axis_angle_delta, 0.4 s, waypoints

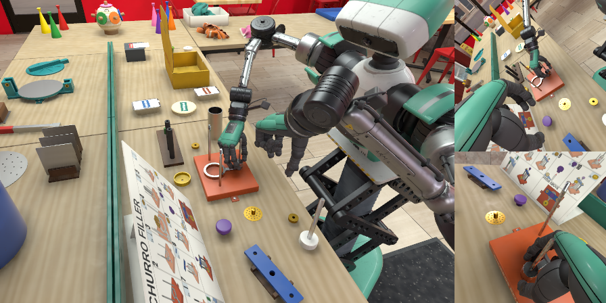R 443 -91 51, -21 26 -94, 80 59 -2, 33, tips 15 23 124, 24 70 126, 6 71 125, -10 40 66, -22 39 59. L 483 217 317, 0 0 -100, -3 100 0, 45, tips 15 -17 124, 23 -77 125, 6 -77 125, -10 -40 66, -21 -39 59. Base. Camera 735 607 690, -26 -74 -62, -95 30 4

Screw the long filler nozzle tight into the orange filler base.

right position: 0.0 0.1 0.1; rotation: 0.04 -0.02 1.00 21.5; gripper: 1.9; thumb: 0.0 0.6 0.0; index: 0.0 -1.0 -0.1; middle: 0.0 -0.8 0.0; ring: 0.0 0.0 0.0; little: 0.0 0.0 0.0
left position: 0.0 0.0 0.0; gripper: 4.5; thumb: 0.0 0.1 0.0; index: 0.0 0.0 0.0; middle: 0.0 -0.1 0.0; ring: 0.0 0.0 0.0; little: 0.0 0.0 0.0
base: 0.0 0.0 0.0
